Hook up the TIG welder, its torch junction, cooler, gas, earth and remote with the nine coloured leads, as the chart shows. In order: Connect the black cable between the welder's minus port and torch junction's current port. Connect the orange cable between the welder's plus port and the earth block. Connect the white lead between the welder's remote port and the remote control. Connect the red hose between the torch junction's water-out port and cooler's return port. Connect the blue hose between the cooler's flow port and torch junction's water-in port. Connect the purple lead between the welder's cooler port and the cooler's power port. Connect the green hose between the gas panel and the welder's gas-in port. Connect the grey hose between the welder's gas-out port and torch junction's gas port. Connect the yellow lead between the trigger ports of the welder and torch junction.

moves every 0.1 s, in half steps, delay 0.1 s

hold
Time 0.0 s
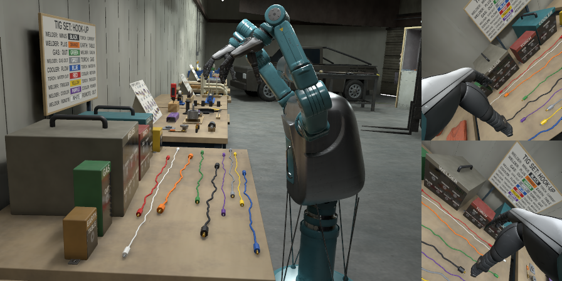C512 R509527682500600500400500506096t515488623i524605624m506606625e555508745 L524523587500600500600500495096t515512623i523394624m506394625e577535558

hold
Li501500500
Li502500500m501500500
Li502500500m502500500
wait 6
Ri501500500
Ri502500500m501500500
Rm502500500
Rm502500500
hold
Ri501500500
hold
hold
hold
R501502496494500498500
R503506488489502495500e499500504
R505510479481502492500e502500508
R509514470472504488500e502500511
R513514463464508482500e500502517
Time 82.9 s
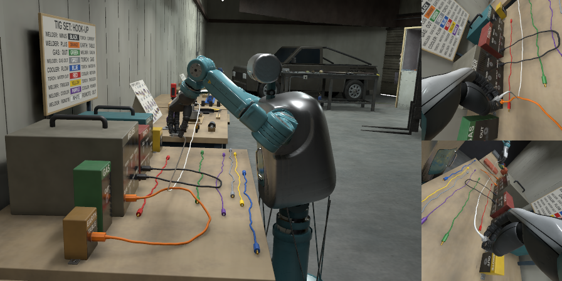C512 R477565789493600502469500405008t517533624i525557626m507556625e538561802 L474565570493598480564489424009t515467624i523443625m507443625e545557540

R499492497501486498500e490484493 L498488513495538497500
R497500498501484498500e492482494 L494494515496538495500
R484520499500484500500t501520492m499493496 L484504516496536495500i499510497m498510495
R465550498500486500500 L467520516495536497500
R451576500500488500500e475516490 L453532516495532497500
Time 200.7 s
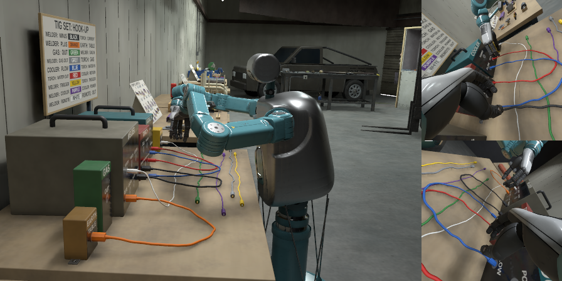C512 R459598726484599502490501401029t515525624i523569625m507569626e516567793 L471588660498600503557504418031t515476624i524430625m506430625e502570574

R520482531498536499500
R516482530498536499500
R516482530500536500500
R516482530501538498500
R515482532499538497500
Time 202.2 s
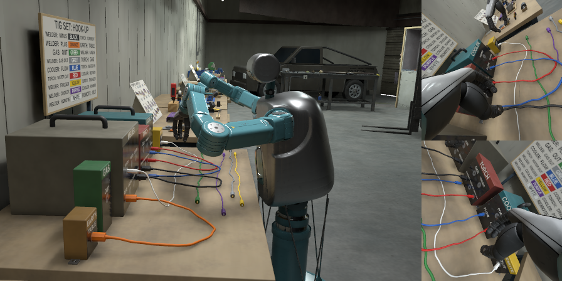C512 R473583751494599513410500457030t515524624i523569625m506569626e540559808 L471588660498600503556504418031t515476624i524430625m506430625e502570574

R513486523500530500500
R509490518500522500500
R505492511500514500500
R502496504
hold
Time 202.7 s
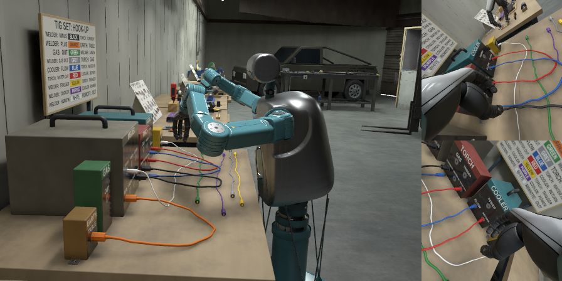C512 R475580756496599513403499477030t515524624i523569625m506569626e542558809 L471588660498600503556504418031t515476624i524430625m506430625e502570574

hold
B496499500
B487495500
B475489500
R505498503500500500500 B463484500
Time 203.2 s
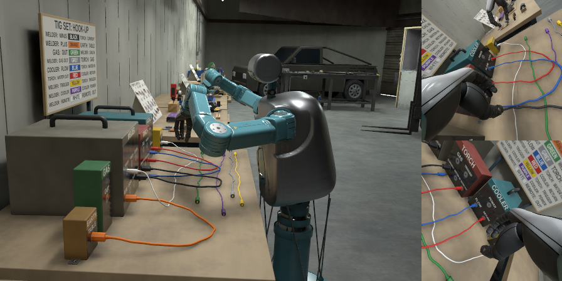C512 R479580757497599514403500477030t515524624i523569625m506569626e545558810 L475588661498600503556503418031t515476624i524430625m506430625e505570575

B454480500
B448477500
B446477500
B448478500
B454480500
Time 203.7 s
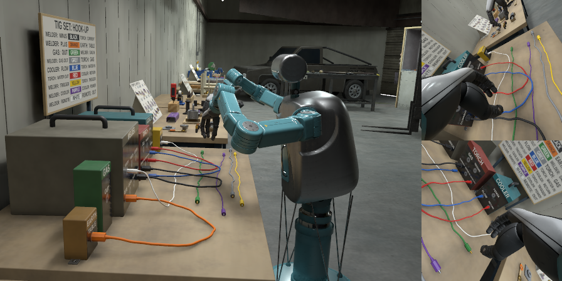C512 R507580768497599514403500477030t515524624i523569625m506569626e571558820 L503588672498600503556504418031t515476624i524430625m506430625e531570585

B462483500
B473488500
B485493500
hold
hold
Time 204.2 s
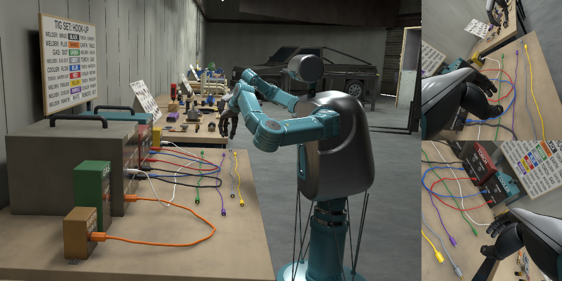C512 R523580774496599514403500477030t515524624i523569625m506569626e590558827 L520588679498600503556504418031t515476624i524430625m506430625e550570593

hold
hold
hold
hold
L490512500
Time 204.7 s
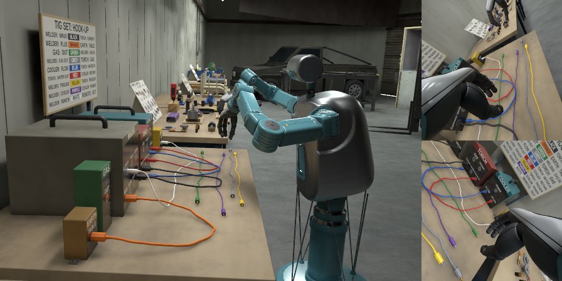C512 R523580774497599514403500477030t515524624i523569625m506569626e590558827 L519588678498600503556504418031t515476624i524430625m506430625e550570593

L480526501
L467546502
L454562503
L446574504
L444578503
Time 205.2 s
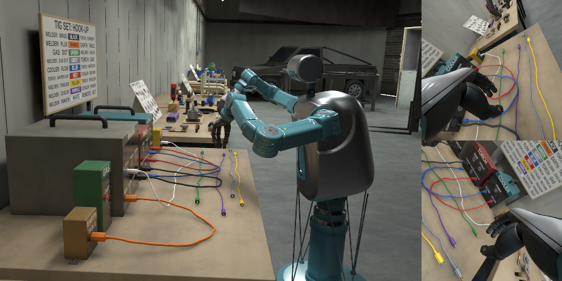C512 R523580774497599514403500477030t515524624i523569625m506569626e590558827 L511599679498600503556503418031t515476624i524430625m506430625e550575594

L453578502
L463576501
L477568501
L489562502
L494556501
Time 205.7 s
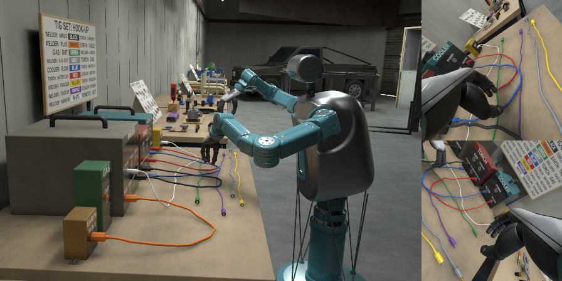C512 R523580774497599514403500477030t515524624i523569625m506569626e590558827 L501618679498600503556503417031t515476624i524430625m506430625e550585597

L498550499e507516497
L501542498
L500530500
L500518500
hold
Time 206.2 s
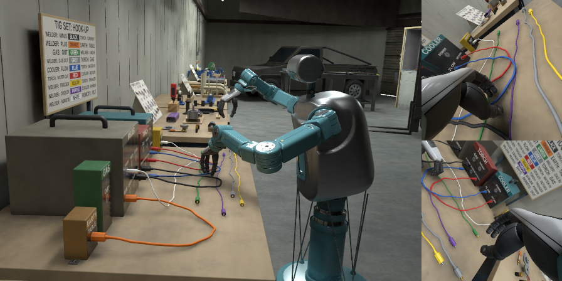C512 R523580774497599514403500477030t515524624i523569625m506569626e590558827 L501629680498600503556504418031t515476624i524430625m506430625e552590597

hold
Lt500496500i500504500m500505500
hold
Lt500496500i500504500m500505500
Lt500495500i500504500m500505500
Li500504500m500505500
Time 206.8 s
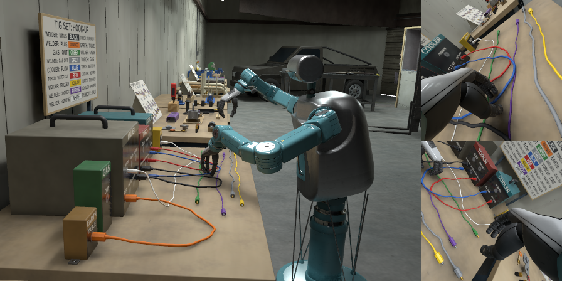C512 R523580774497599514403500477030t515524624i523569625m506569626e590558827 L501629679498600503556503418025t516474624i524434625m506435625e552590597

Lt500495500i500504500m500506500
Lt500495500i500504500m500506500
Lt500495500i500504500m500506500
Lt500494499i500505500m500506499
Lt500493499i500505500m500506499
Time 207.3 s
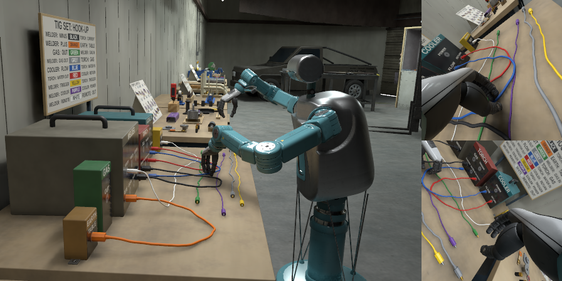C512 R523580774497599514403500477030t515524624i523569625m506569626e590558827 L501629679498600503556503418013t516470625i524440625m506444626e552590597

Li500505500m500505500
Lt500495500i500505500m500505500
Lt500494500i500505500m500505500
Lt500498499i499506499
Li499507499m500502499
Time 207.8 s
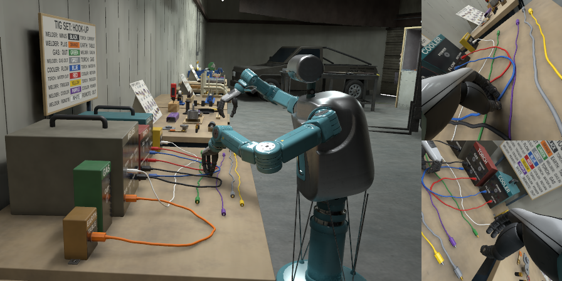C512 R523580774497599514403500477030t515524624i523569625m506569626e590558827 L500629680498600503556504418004t516466625i525446626m507449627e552590597

Lt500489497i498504498m499505497
Lt501482495i498506497m499507496
Lt501477493i497507497m498509495
hold
Li498507497
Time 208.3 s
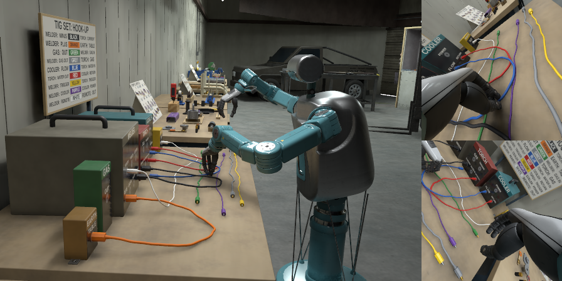C512 R523580774497599514403500477030t515524624i523569625m506569626e590558827 L501629680498600503556504418001t515467625i524450625m506451626e552590597

L500496500
L502482501
L503472502
L505470503
L503478502
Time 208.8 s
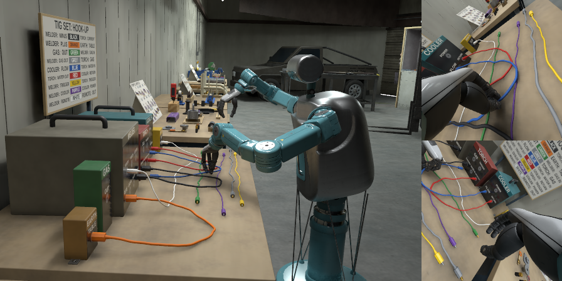C512 R523580774497599514403500477030t515524624i523569625m506569626e590558827 L501626680498600503557504418001t515467625i523451625m504451626e551589597

hold
hold
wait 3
L497500501
hold
hold
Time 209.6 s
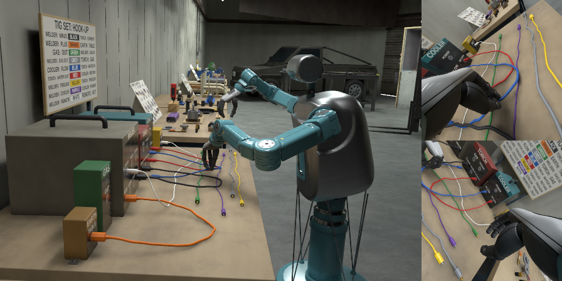C512 R523580774497599514403500477030t515524624i523569625m506569626e590558827 L501624680498600503557504418001t515467625i523451625m504451626e551588597

hold
L507486505
L515472513
L525462527
L534462538
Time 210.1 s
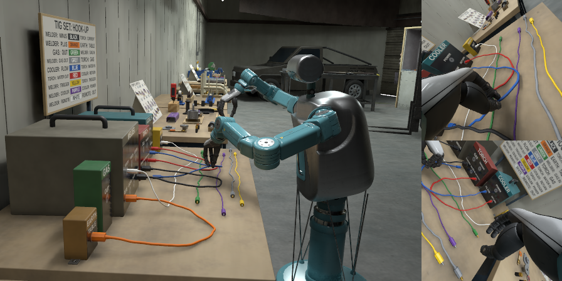C512 R523580774497599514403500477030t515524624i523569625m506569626e590558827 L503620682498600503557504418001t515466625i523451625m504451626e550587597

L540470547
L546478553
L546486556
L548494554m501509495
L547506552
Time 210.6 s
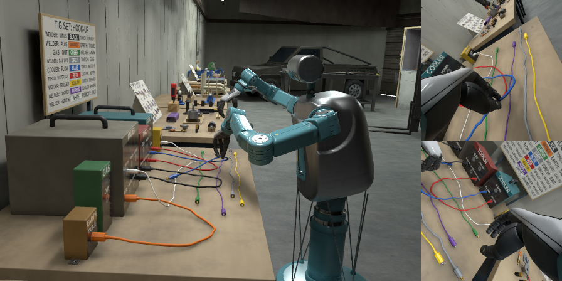C512 R523580774497599514403500477030t515524624i523569625m506569626e590558827 L514613695498600503557504418001t515466625i523451625m504451626e545585604

L544514549e488506535
L542524545m499509495
L539530542
L535538534
L528538529
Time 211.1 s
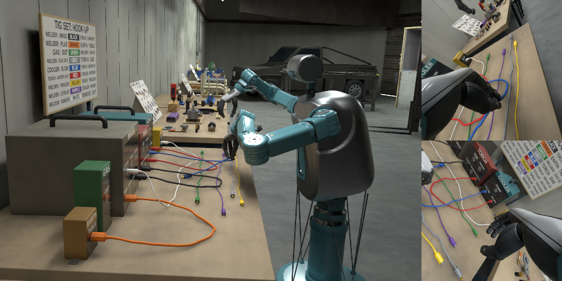C512 R523580774497599514403500477030t515524624i523569625m506569626e590558827 L526619707498600503557503418000t515466625i524450625m505451626e542588614

L521534522
L514528515i498507497
L508516506
L503506502
hold
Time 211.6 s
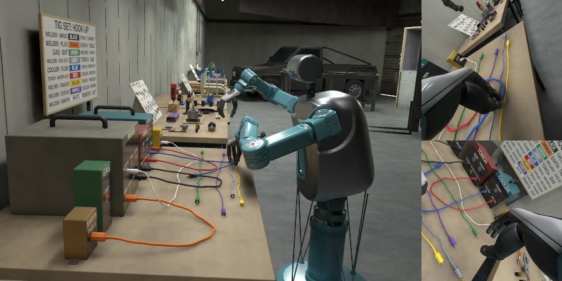C512 R523580774497599514403500477030t515524624i523569625m506569626e590558827 L530626712498600503557503418000t515466625i524450625m505451626e543593618

hold
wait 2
Li499505498
Lt501482494i499504498m500506496
Lt501494497i500493501m501494499
Lt500506499i500484501m501482500
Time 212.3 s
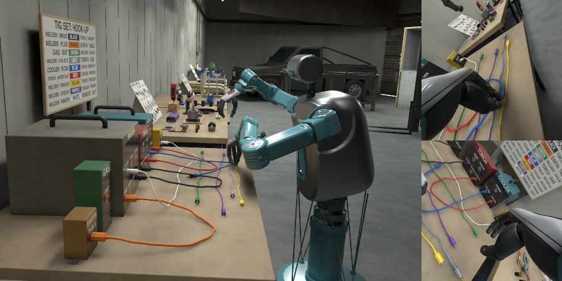C512 R523580774497599514403500477030t515524624i523569625m506569626e590558827 L530626712498600503557504418001t515466625i524450625m505451626e543593618

Lt500510499i500484500m501481500
Lt499512500i500483498m500485500
Lt500507500i500490498m500494500
Lt500502500i500496499
hold
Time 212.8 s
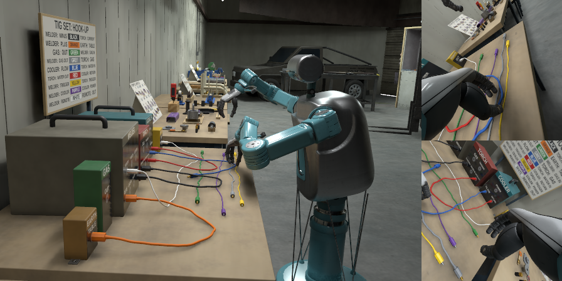C512 R523580774497599514403500477030t515524624i523569625m506569626e590558827 L530626712498600503556503418031t515476624i524430625m506430625e543593618

Li500501501
hold
L500488500
L500472500
L493454493
L480444479500498500500
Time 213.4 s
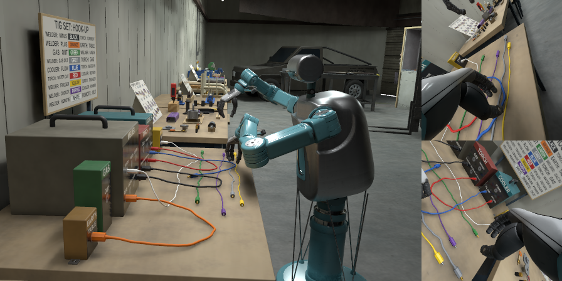C512 R523580774497599514403500477030t515524624i523569625m506569626e590558827 L530622712498600503556504417031t515476624i524430626m506430625e542592619

L462452460
L445474443500498500500
L433490432500498500500
L429494427500496500500e520484443
L432494429e518484449
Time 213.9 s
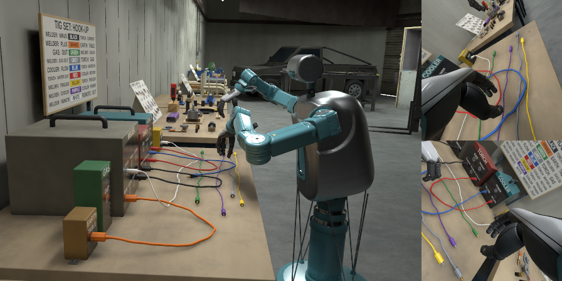C512 R523580774497599514403500477030t515524624i523569625m506569626e590558827 L517614698498600503558504419031t515476624i524430626m506430625e544586609

L435494431500498500500
L446496444
L463496462500498500500
L480498479
hold
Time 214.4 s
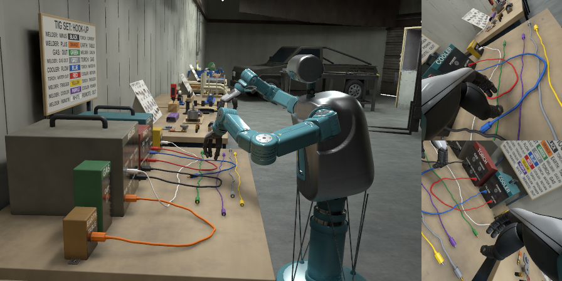C512 R523580774497599514403500477030t515524624i523569625m506569626e590558827 L503612684498600503559504420031t515476624i524430626m506430625e548583599

hold
L500504500
L498516499500502500500
L498530496500504500500
L496540495500506500500
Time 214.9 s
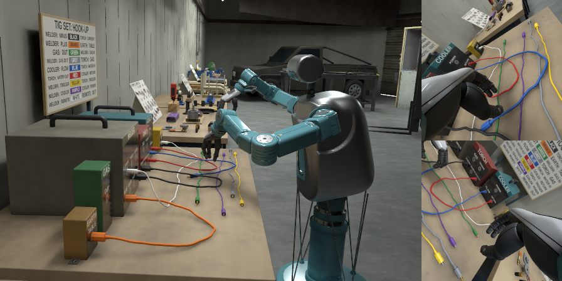C512 R523580774497599514403500477030t515524624i523569625m506569626e590558827 L502614683498600503559504419031t515476624i524430626m506430625e548584599

L496548492500506500500
L496550492500506500500
L496548492500506500500
L496542495500506500500
L498532496500504500500
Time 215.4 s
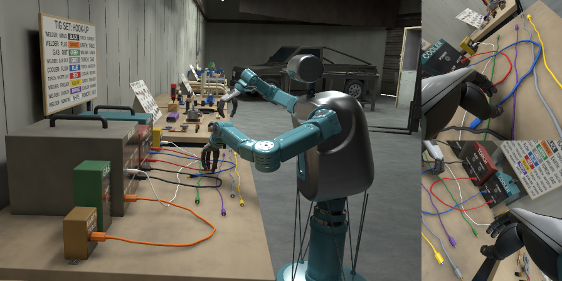C512 R523580774497599514403500477030t515524624i523569625m506569626e590558827 L501627681498600503554504416031t515476624i524430626m506430625e550590598

L498516499
L500504500
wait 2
L500502500t500496500i500506500m500505500
hold
Lt500496500i500506500m500505500
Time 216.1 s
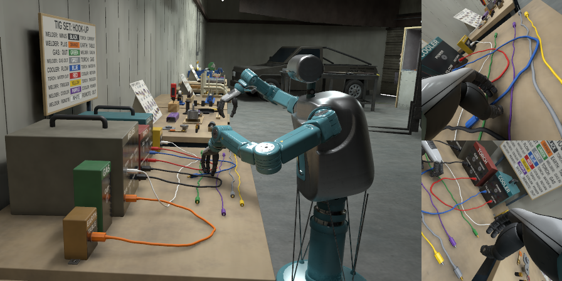C512 R523580774497599514403500477030t515524624i523569625m506569626e590558827 L501629681498600503553503415030t515476624i524432626m506431625e551591598

Lt500496500i500506500m500505500
Lt500496500i500506500m500505500
Lt500495500i500507500m500505500
Lt500495500i500507500m500505500
Lt500495500i500507500m500505500
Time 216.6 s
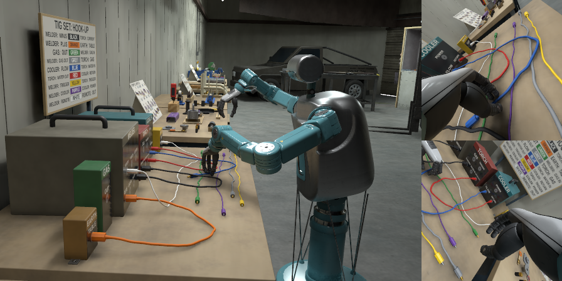C512 R523580774497599514403500477030t515524624i523569625m506569626e590558827 L501629681498600503553503415016t515472625i524442626m506440626e551591598

Lt500494500i500506499m500506500
Lt500494500i500506499m500506500
Lt500493500i500505499m500506500
Lt500492500i500504499m500506500
Lt500491499m500506499
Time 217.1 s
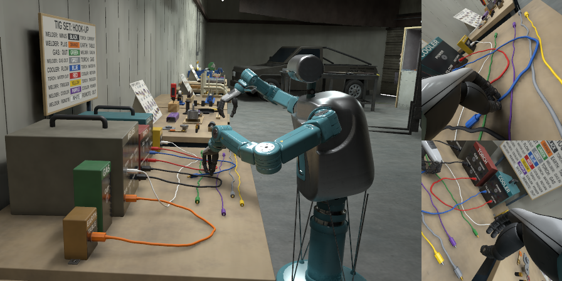C512 R523580774497599514403500477030t515524624i523569625m506569626e590558827 L501629681498600503553503415004t515467625i525450626m506448626e551591598

Lt500490497i498504498
Lt500483495i497507498m499508496
Lt501477492i496510496m498510494
L503496502t501476492m498511494
L508482506
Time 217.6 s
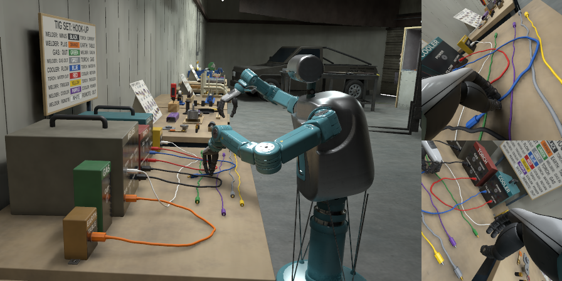C512 R523580774497599514403500477030t515524624i523569625m506569626e590558827 L501629681498600503553503415001t515466626i524451625m506450627e551591598

L512462508
L510446507e491470499
L503438502500502500500
L497434498
L488438499500506500500
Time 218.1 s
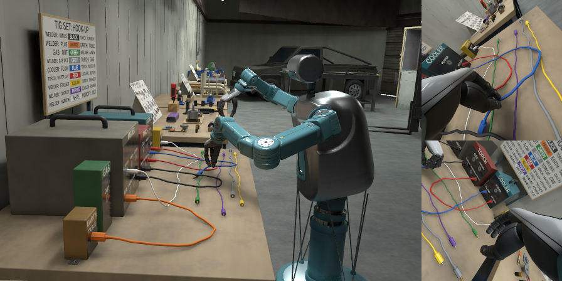C512 R523580774497599514403500477030t515524624i523569625m506569626e590558827 L503619682498600503553504415000t515466626i524451625m505451627e550586598

L482450502500514500500
L479466502500520500500
L476482503500522500500
L475494505500522500500
L477498506500524500500
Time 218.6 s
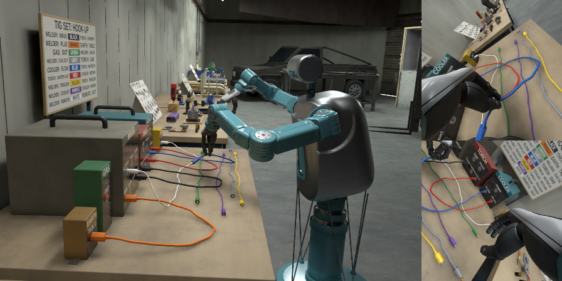C512 R523580774497599514403500477030t515524624i523569625m506569626e590558827 L499608682499600503541504409000t515466626i524451625m505451626e546581601

L484512506500520500500
L492534504500514500500
L501550503
L509552504499502502500
L517550504
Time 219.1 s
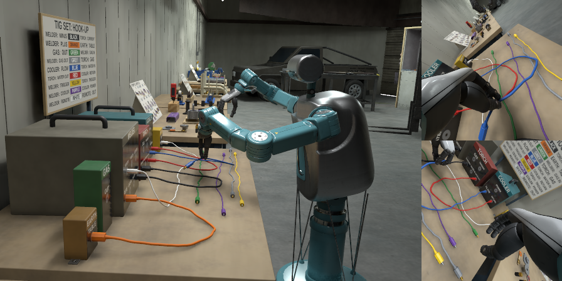C512 R523580774497599514403500477030t515524624i523569625m506569626e590558827 L495613684499600504527504404000t515466626i524451625m505451626e544584606

L521548505
L520542506
L518536505
L514524505
L506510502
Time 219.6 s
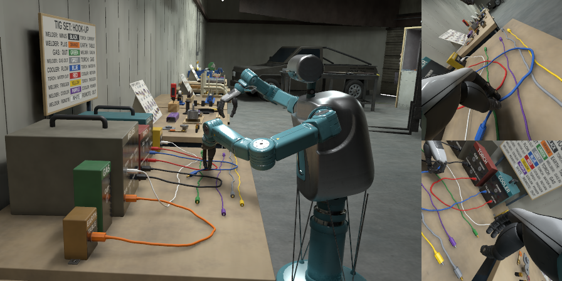C512 R523580774497599514403500477030t515524624i523569625m506569626e590558827 L500625685499600503527503404000t515466626i524451625m505451626e547590604

hold
hold
L500500500t502477492m501509495
Lt501485495i499503499m501502497
Lt500499497i501490501m501489499
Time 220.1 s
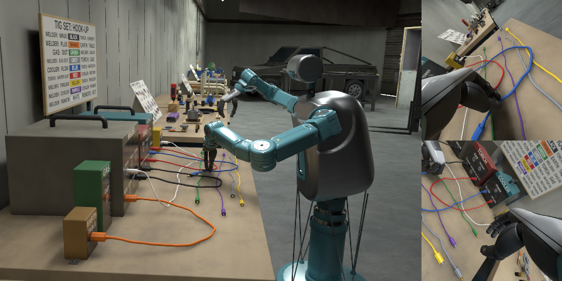C512 R523580774497599514403500477030t515524624i523569625m506569626e590558827 L501627685499600503527503404000t516465626i524451625m506452626e548591604

Lt499509498i500485500m500481500
Lt499511499i501482499m500482500
Li499487499
Li499494500m500496500
hold
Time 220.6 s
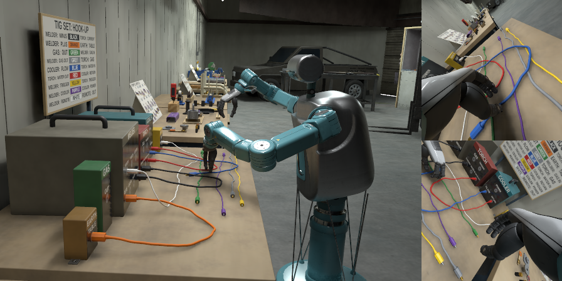C512 R523580774497599514403500477030t515524624i523569625m506569626e590558827 L501627685499600503527503404028t515475624i524432625m506431625e548591604

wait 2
L500498500
L500484500e497486498
L498466499e492478497
L493446495500496500500e492470497
L485438490499490502500
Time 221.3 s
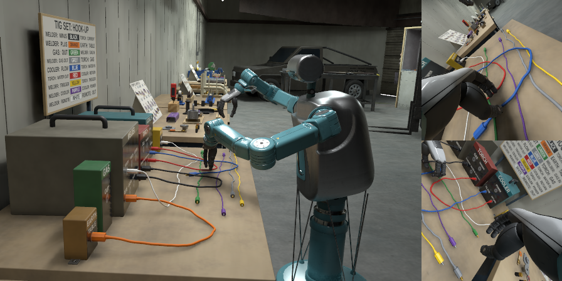C512 R523580774497599514403500477030t515524624i523569625m506569626e590558827 L501623685498600503527503404030t515476624i523431625m506431626e547588603

L471454478497482508500
L458482469495474511500
L450498463495470511500
L449500465497470512500
L452500467497470512500
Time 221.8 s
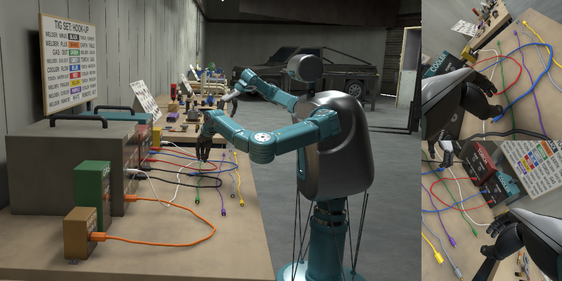C512 R523580774497599514403500477030t515524624i523569625m506569626e590558827 L492614679492600499544503410030t515476624i523431625m506431626e547583601

L457500471495472511500
L467500477496480509500
L479502485498488506500
L490502493
L497500498499498502500
